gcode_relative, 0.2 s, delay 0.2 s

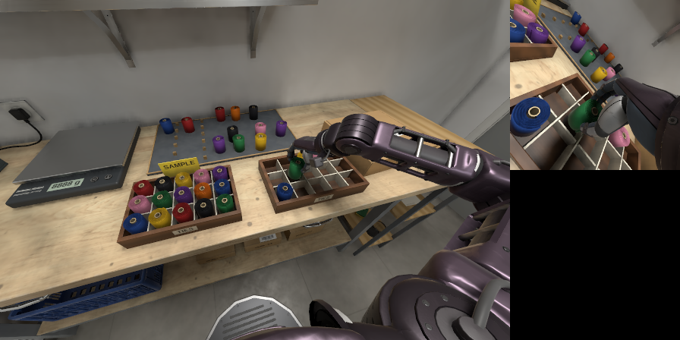R 443 -245 97, 8 2 -100, 96 25 8, 40, tips 13 12 104, 20 65 105, 5 65 105, -9 36 47, -18 35 42. Base. Camera 127 -24 459, 66 -18 -73, -27 -96 0

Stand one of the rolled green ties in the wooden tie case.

G91 G1 X-0.3 Y0.1 Z-10.2 A0.0 B0.0 C0.0 S25.1
M100 (index) 1.1 0.5 0.2
